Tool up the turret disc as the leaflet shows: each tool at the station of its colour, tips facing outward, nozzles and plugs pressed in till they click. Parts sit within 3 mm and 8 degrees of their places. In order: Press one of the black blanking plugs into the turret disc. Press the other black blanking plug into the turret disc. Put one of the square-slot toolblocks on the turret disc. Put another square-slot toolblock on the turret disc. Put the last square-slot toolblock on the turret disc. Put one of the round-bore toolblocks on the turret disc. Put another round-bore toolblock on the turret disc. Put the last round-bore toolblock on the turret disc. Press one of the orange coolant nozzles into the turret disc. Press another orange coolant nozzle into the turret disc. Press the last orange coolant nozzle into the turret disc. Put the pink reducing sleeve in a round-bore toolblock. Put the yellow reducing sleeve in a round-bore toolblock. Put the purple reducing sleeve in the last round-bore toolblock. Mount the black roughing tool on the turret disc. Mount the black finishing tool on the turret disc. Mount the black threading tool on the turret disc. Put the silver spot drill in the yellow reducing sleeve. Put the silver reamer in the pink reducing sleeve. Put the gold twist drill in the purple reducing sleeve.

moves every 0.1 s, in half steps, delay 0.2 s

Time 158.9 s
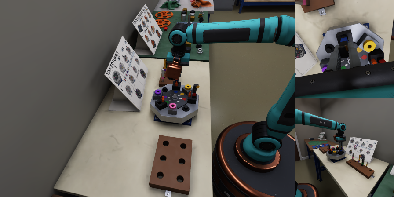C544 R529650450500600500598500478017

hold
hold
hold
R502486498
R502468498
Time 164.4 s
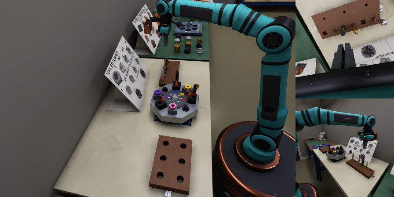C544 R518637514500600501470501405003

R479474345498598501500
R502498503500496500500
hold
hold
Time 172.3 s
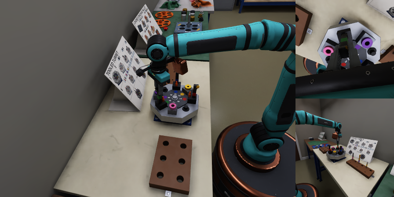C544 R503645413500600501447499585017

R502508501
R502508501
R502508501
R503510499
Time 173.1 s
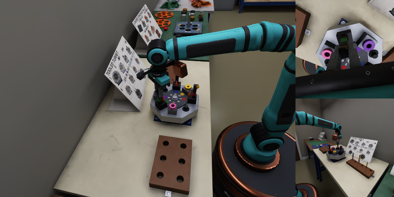C544 R503650413500600501447499585017

hold
R502500501500500500515
R502500501500500500510
hold
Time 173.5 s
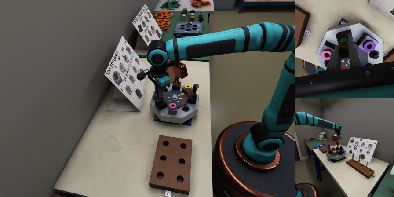C544 R503650413500600500447500585017

R503498499
R503486499
R503468499
R503450502
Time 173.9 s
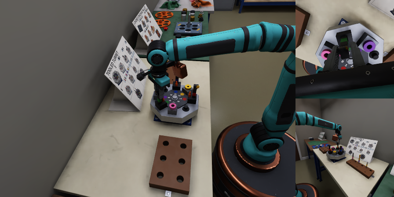C544 R503651413500600500447500585027

R503440507
R506444532
R513456570
R518472611
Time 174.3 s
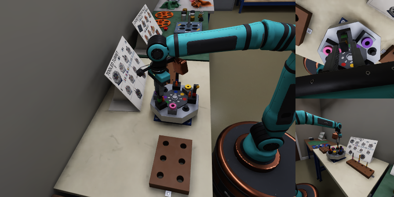C544 R503644414500600500447500585027

R524486638
R524498653
R526506658
R526512658
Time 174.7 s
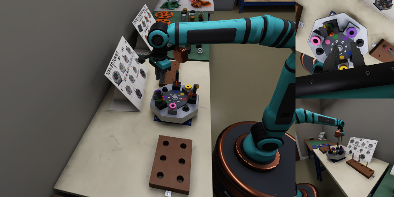C544 R506638430500600500447500585027

R525514658
R527518656
R526520656503500499500
R526524656
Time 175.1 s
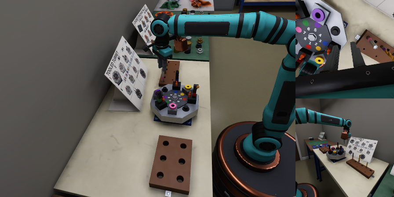C544 R510640457500600499447501585027

R526528656
R526532656
R526534654
R525540651
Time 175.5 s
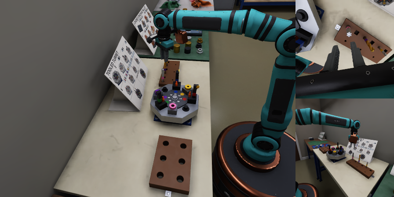C544 R514644485500600499446501584027

R524546648
R523554635
R520560614
R513556580
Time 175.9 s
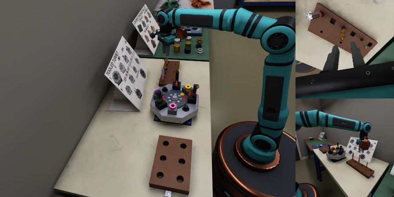C544 R518651512500600500446500584027

R508548543
R504532517
R502516501
R501504498
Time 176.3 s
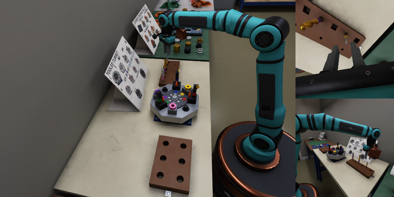C544 R521661529500600500447500585027

hold
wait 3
R500498496
hold
hold
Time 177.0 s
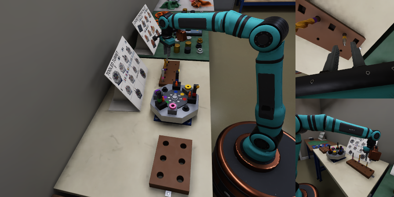C544 R521664529500600500447500585027

hold
R501514498
R501530498
R501548498
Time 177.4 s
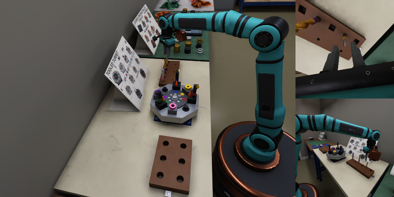C544 R521664529500600500447500585027

R501550498
R504538498
R501522498500500500473
R501508498
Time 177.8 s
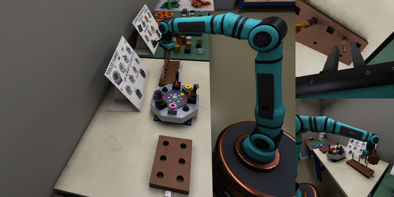C544 R521673529500600500447500585027

R501502498
hold
R501498498
R501484498
R502468497
R504450490
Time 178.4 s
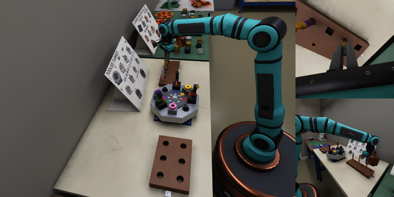C544 R521674529500600500447500585009

R507442478
R514438447
R523436415
R528436388
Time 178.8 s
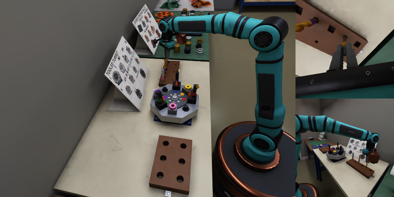C544 R521668528500600501447500585009

R531436373
R533440365
R534442363
R535446361
